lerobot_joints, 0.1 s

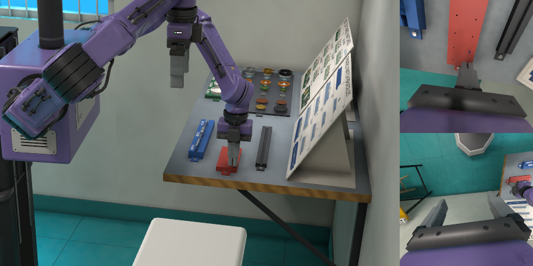R joints 138 46 83 103 76 141 -173, 387 -173 391, 0 0 -100, 0 100 0, 94. L joints 121 23 40 97 -43 -64 -26, 513 139 37, 0 0 -100, 100 -8 0, 2. Torso joints 714. Base. Camera 530 -1562 868, -6 91 -40, 100 8 3
{"right_j1.pos": 138.1, "right_j2.pos": 46.2, "right_j3.pos": 83.3, "right_j4.pos": 103.0, "right_j5.pos": 75.5, "right_j6.pos": 140.5, "right_j7.pos": -172.6, "right_grip.pos": 100, "left_j1.pos": 120.5, "left_j2.pos": 23.0, "left_j3.pos": 40.0, "left_j4.pos": 96.9, "left_j5.pos": -43.2, "left_j6.pos": -63.7, "left_j7.pos": -25.7, "left_grip.pos": 2, "t1.pos": 713.6, "forward.pos": 0.0, "left.pos": 0.0, "turn_left.pos": 0.0}

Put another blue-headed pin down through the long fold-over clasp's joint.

{"right_j1.pos": 138.2, "right_j2.pos": 46.2, "right_j3.pos": 83.4, "right_j4.pos": 103.1, "right_j5.pos": 75.6, "right_j6.pos": 140.6, "right_j7.pos": -172.5, "right_grip.pos": 100, "left_j1.pos": 122.5, "left_j2.pos": 23.8, "left_j3.pos": 40.3, "left_j4.pos": 97.7, "left_j5.pos": -41.7, "left_j6.pos": -65.3, "left_j7.pos": -25.7, "left_grip.pos": 0, "t1.pos": 713.7, "forward.pos": -0.1, "left.pos": 0.0, "turn_left.pos": 0.0}
